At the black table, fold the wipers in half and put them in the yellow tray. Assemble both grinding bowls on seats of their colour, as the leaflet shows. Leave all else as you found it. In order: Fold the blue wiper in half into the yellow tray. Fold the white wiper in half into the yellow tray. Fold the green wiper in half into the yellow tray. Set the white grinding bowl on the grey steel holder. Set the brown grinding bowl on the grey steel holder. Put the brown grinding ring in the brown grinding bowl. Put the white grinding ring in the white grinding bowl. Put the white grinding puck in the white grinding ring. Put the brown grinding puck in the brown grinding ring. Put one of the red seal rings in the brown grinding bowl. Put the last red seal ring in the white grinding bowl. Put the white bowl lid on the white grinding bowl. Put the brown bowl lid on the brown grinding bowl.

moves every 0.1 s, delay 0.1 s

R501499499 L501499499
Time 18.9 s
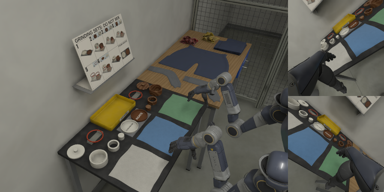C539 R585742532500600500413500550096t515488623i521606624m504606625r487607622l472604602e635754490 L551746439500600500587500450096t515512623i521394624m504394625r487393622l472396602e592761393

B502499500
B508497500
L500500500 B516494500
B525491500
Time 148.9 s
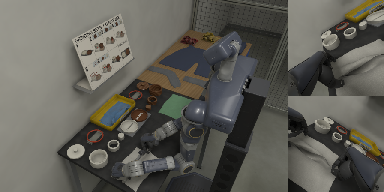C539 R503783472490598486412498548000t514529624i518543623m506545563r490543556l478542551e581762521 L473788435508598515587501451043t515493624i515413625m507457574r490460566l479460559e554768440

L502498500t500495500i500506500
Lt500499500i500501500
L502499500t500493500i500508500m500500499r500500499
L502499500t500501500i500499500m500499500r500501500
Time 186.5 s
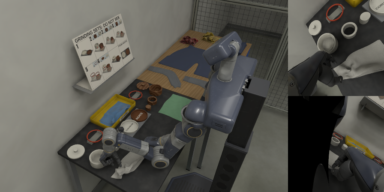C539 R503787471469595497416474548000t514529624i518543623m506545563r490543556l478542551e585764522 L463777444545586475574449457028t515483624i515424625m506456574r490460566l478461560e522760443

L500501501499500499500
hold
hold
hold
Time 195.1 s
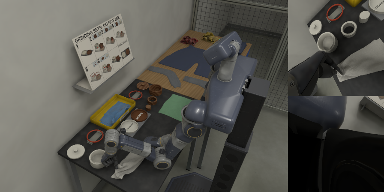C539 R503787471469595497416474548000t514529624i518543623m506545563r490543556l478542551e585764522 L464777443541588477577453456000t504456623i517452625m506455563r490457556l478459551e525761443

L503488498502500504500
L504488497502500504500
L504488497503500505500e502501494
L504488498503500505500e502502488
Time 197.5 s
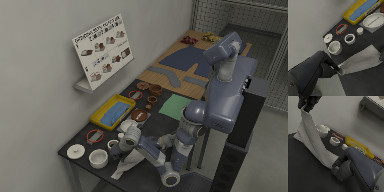C539 R503787471469595497416474548000t514530624i518543623m506545563r490543556l478542551e585764522 L475758439516598491585481451000t504456624i518453624m506455563r490457556l478459551e533762419

L513495494502500503500e512503497
L514496493502500503500e514504500
L515497492501500503500e515504501
L516498492501500503500e516505501
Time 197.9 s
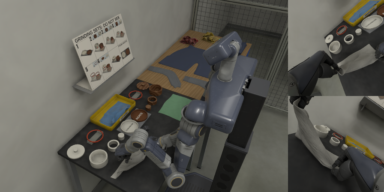C539 R503787471469595497416474548000t514530624i518543623m506545563r490543556l478542551e585764522 L480756436512599494586486451000t504456624i518453624m506455563r490457556l478459551e538763418

L516498492502500503500e516505502
L515498492502500503500e515504504
L514499492502500503500e515504506
L514500493502500503500
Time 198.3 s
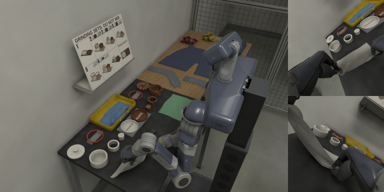C539 R503787471469595497416474548000t514530624i518543623m506545563r490543556l478542551e585764522 L486756433507600496587492451000t504456624i518453624m506455563r490457556l478459551e545765419

L513502492501500503500
L512504492501500503500
L512506492502500503500
L511508491501500503500
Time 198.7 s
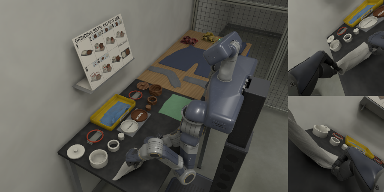C539 R503787471469595497416474548000t514530624i518543623m506545563r490543556l478542551e585764522 L491757429502600499587498451000t504456624i518453624m506455563r490457556l478459551e552767425

L510509490501500502500
L509510491501500502500
L507509493501500502500
L505507494
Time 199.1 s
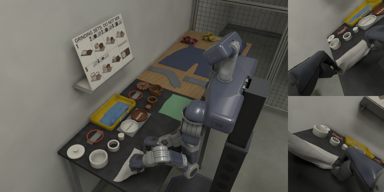C539 R503787471469595497416474548000t514530624i518543623m506545563r490543556l478542551e585764522 L495762425498600501587502451000t504456624i518453624m506455563r490457556l478459551e558768434

L504505496500500501500
L503502498
hold
hold
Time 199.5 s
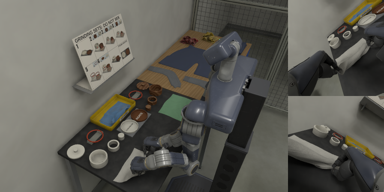C539 R503787471469595497416474548000t514530624i518543623m506545563r490543556l478542551e585764522 L496764424497600502587503451000t504456624i518453624m506455563r490457556l478459551e559768438

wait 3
L501501500
L499504499
L498507498
L497508497500501500500
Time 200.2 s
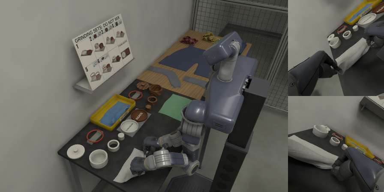C539 R503787471469595497416474548000t514530624i518543623m506545563r490543556l478542551e585764522 L495765424497600502587503451000t504456624i518453624m506455563r490457556l478459551e560768439

L496508498
L494507500
L493505502
L492504504
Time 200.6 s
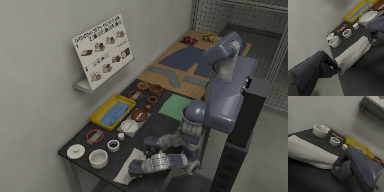C539 R503787471469595497416474548000t514530624i518543623m506545563r490543556l478542551e585764522 L493768423497600502586503450000t504456624i518453624m506455563r490457556l478459551e560768440

L491504505499500499500
L490504505499500498500
L489504505499500498500
L489503506499500499500
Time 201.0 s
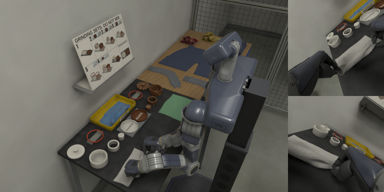C539 R503787471469595497416474548000t514530624i518543623m506545563r490543556l478542551e585764522 L488771425499600501586501450000t504456624i518453624m506455563r490457556l478459551e559768438

L490504506499500499500e495500497
L491505505499500499500
L491505505499500499500
L491505504498499499500
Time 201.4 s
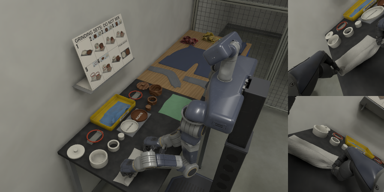C539 R503787471469595497416474548000t514530624i518543623m506545563r490543556l478542551e585764522 L483773427502600499586498449000t504456624i518453624m506455563r490457556l478459551e557769436

L491505504499500498500
L491506504499500498500
L491506504
L492506505499500499500
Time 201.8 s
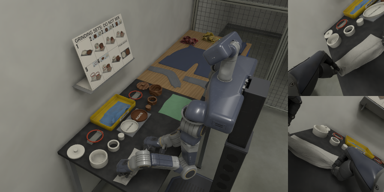C539 R503787471469595497416474548000t514530624i518543623m506545563r490543556l478542551e585764522 L479776428505600498586494450000t504456624i518453624m506455563r490457556l478459551e555768433

L492506504499500499500
L491506504499500499500
L491506504499500498500
L492506504498500498500
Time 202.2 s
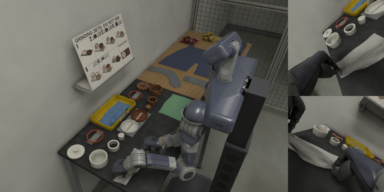C539 R503787471469595497416474548000t514530624i518543623m506545563r490543556l478542551e585764522 L475779430507600496586492450000t504456624i518453624m506455563r490457556l478459551e553768431

L492506504498500498500
L492507504
L491507504499500499500
L491506504498500498500
